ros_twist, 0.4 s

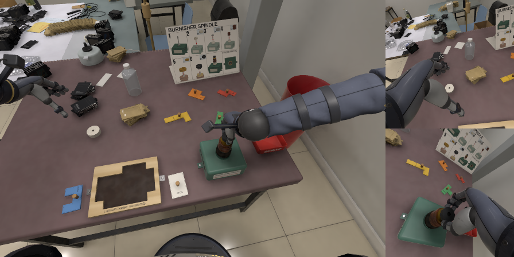R 476 -109 198, -1 0 -100, 100 6 -1, 28, tips 15 24 124, 24 67 125, 5 66 124, -10 41 58, -21 41 53. L 520 420 308, 18 -38 -91, -90 -43 0, 96, tips 15 12 123, 21 -106 124, 4 -106 125, -13 -107 122, -28 -104 102. Base. Head 2 53. Camera 124 1 712, 60 2 -80, 3 -100 0

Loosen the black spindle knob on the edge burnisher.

right_twist: {linear: {x: -0.002, y: 0.001, z: 0.001}, angular: {x: -0.01, y: 0.00, z: 1.79}}
right_gripper: {position: 0.013}
right_thumb: {thumb_x: 0.000, thumb_y: 0.000, thumb_z: 0.000}
right_index: {index_x: 0.000, index_y: 0.000, index_z: 0.000}
right_middle: {middle_x: 0.000, middle_y: 0.000, middle_z: 0.000}
right_ring: {ring_x: -0.002, ring_y: 0.002, ring_z: -0.001}
right_little: {little_x: -0.001, little_y: 0.003, little_z: -0.006}
left_twist: {linear: {x: 0.000, y: 0.000, z: 0.000}, angular: {x: 0.00, y: 0.00, z: 0.00}}
left_gripper: {position: 0.096}
left_thumb: {thumb_x: 0.000, thumb_y: 0.000, thumb_z: 0.000}
left_index: {index_x: 0.000, index_y: 0.000, index_z: 0.000}
left_middle: {middle_x: 0.000, middle_y: 0.000, middle_z: 0.000}
left_ring: {ring_x: 0.000, ring_y: 0.000, ring_z: 0.000}
left_little: {little_x: 0.000, little_y: 0.000, little_z: 0.000}
cmd_vel: {linear: {x: 0.000, y: 0.000}, angular: {z: 0.000}}
head: {pan: 0.00, tilt: 0.00}
